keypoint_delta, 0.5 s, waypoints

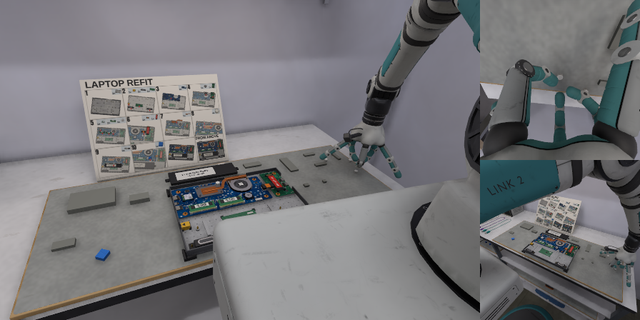R 414 454 750, 0 100 0, 40 0 92, 22, tips 0 -19 133, 113 -37 129, 11 15 132, -11 15 133, -113 -36 129. Base. Camera 501, 3 52 85, 100 -5 0

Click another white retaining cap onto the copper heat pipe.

R501531500498500501498500501t500500500i501500500m500500500r500500500l501500501 B500500500
